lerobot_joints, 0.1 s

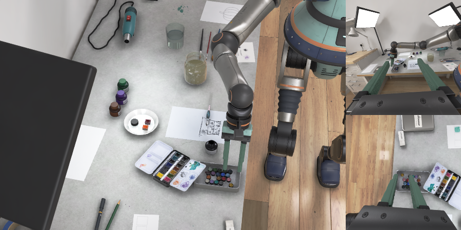R joints 60 36 -43 68 -131 85 19, 624 -324 94, 36 -1 -93, -2 -100 1, 31. L joints 25 24 0 125 -81 74 -35, 387 67 328, 17 -98 -7, -98 -17 -9, 80. Torso joints 278. Camera 1517 -312 1313, -65 -13 -75, -17 98 -3
{"right_j1.pos": 60.3, "right_j2.pos": 35.6, "right_j3.pos": -43.4, "right_j4.pos": 68.2, "right_j5.pos": -130.8, "right_j6.pos": 84.7, "right_j7.pos": 18.8, "right_grip.pos": 39, "left_j1.pos": 25.0, "left_j2.pos": 24.1, "left_j3.pos": -0.4, "left_j4.pos": 125.0, "left_j5.pos": -81.0, "left_j6.pos": 74.5, "left_j7.pos": -34.8, "left_grip.pos": 100, "t1.pos": 278.2}

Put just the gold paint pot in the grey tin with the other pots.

{"right_j1.pos": 62.7, "right_j2.pos": 36.6, "right_j3.pos": -42.9, "right_j4.pos": 70.6, "right_j5.pos": -129.3, "right_j6.pos": 89.2, "right_j7.pos": 19.6, "right_grip.pos": 89, "left_j1.pos": 25.0, "left_j2.pos": 24.1, "left_j3.pos": -0.4, "left_j4.pos": 125.0, "left_j5.pos": -81.0, "left_j6.pos": 74.5, "left_j7.pos": -34.8, "left_grip.pos": 100, "t1.pos": 278.2}
